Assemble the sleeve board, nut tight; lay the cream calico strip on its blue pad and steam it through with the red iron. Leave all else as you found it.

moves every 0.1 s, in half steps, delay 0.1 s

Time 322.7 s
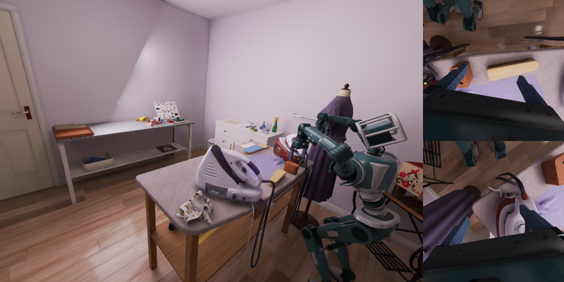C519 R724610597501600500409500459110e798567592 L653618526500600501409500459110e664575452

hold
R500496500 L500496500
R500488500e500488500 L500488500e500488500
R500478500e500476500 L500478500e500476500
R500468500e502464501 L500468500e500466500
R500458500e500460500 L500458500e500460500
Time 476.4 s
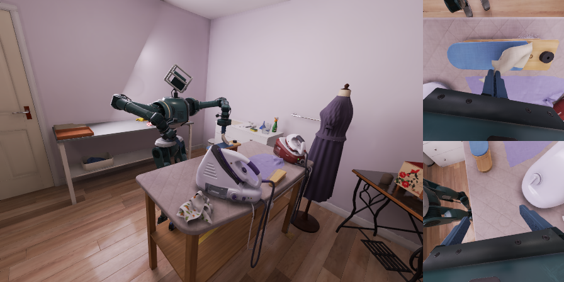C519 R449606525544580542568501426109e358546533 L532611604500600501586500550002e529552678

L461552475
L464552478e496516476
L464548481497500500500
L466544482
L470542483
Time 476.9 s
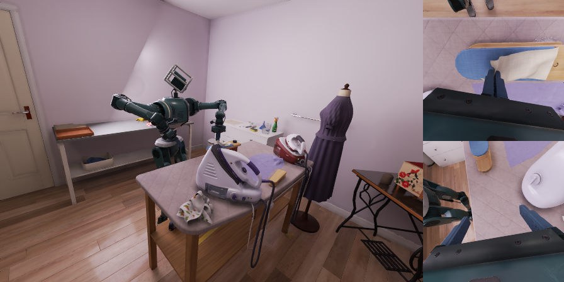C519 R449606525544580542568501426109e358546533 L521625597500600500586500550002e528559670

L475536487
L479528488
L484522492
L487518494
L491512495
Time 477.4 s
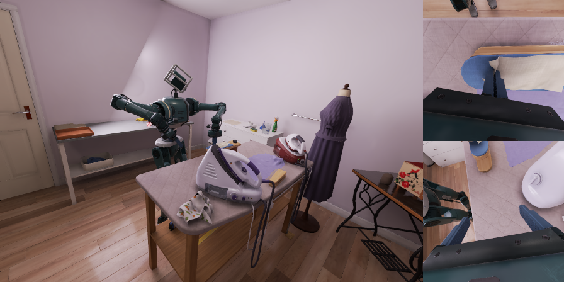C519 R449606525544580542568501426109e358546533 L516633594500600500586500550002e527563666

L494508498
hold
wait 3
L498500499
L498502499
L500504500
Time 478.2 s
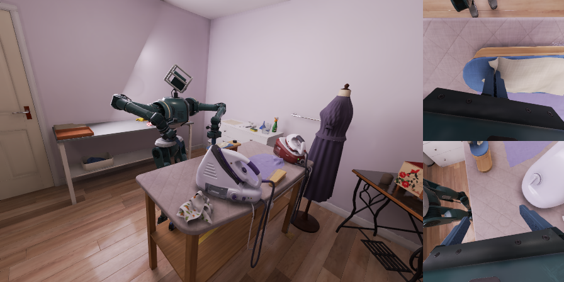C519 R449606525544580542568501426109e358546533 L515634594500600500586500550002e527563665

L500506500
L500508500
hold
L502506501
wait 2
L496506499502500501511
L491506495502500501524
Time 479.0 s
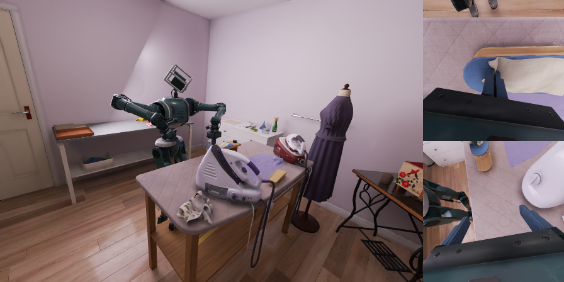C519 R448606525544580542568501426109e358546533 L515634594500600500586500550002e527564665

L489506494
L489506494500500500522
L491506495
L491506495
L493506496
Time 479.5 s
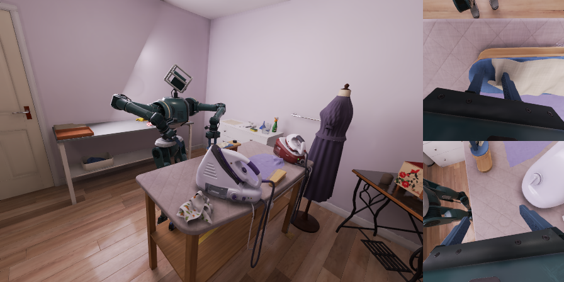C519 R448606525544580542568501426109e358546533 L512634592500600500586500550039e526564663

hold
hold
hold
L497494500
L497482500
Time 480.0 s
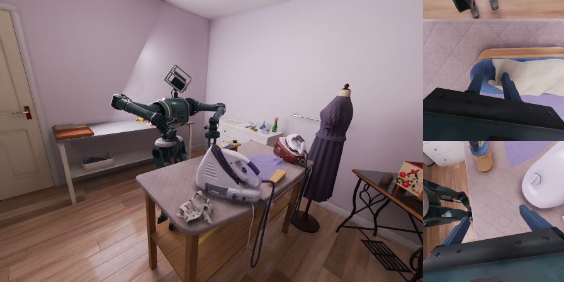C519 R449606525544580542568501426109e358546533 L511634592500600501586500551038e526564662

L500460500500500500500
L500448500
L500454500
L500468500
L502484501
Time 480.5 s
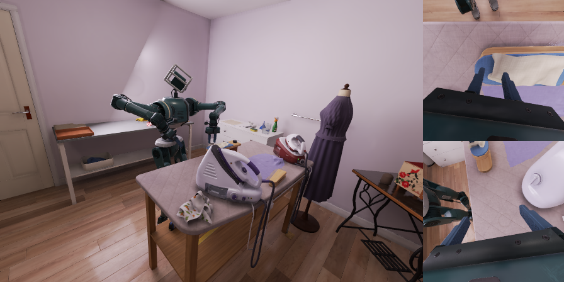C519 R449606525544580542568501426109e358546533 L511623592500600500586500550038e526559663

hold
L500500500
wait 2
B501502502
B503507506
B505512511
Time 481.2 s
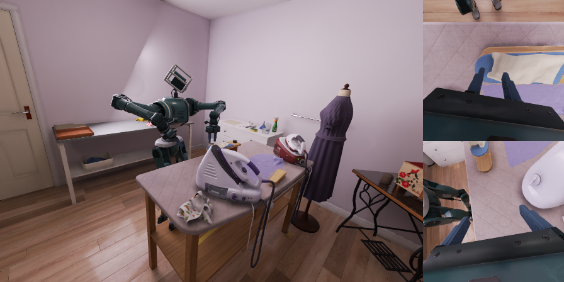C519 R449606525544579542568501427109e358546533 L512622592500600501586500551038e526559664

B507517516
B509522519
B511525522
B513529526
B514532529
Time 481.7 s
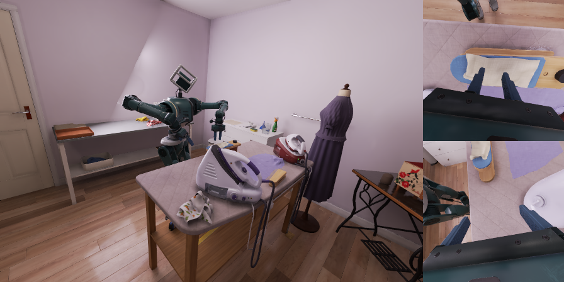C519 R467606535541580545573501432109e373546536 L525622607500600501582500557038e533559677

B514534531
B515536533
B515537533
B515537533
B515537533
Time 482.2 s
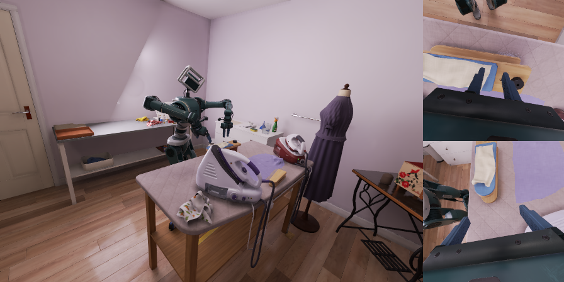C519 R499606558534580550581501442109e408546548 L546623637499600500574500567038e546559710

B515537534
B515535532
B514533530
B513529527
B511526524
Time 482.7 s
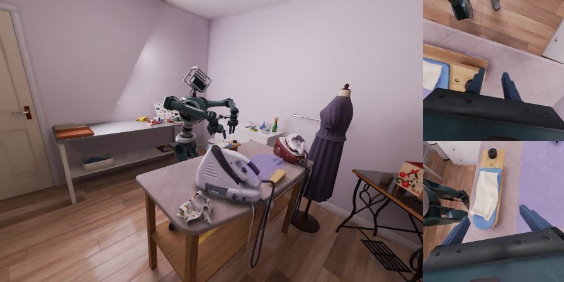C519 R524606582528580553588501452109e435546561 L562623665499600500566500575038e553559738

B509522520
B508519516
B506514512
B504509508
B502504504
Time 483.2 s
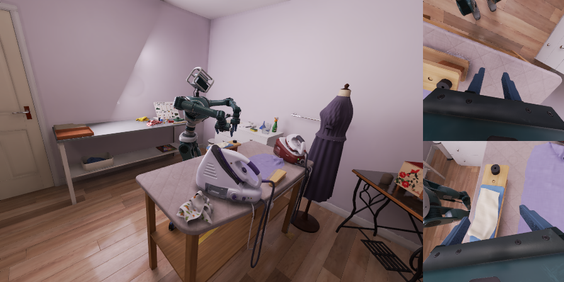C519 R534606594525580555590501457109e446546568 L568623680499600500562500579038e555559751

B505503505
B513508513
B524515523
B534522533
B543527541
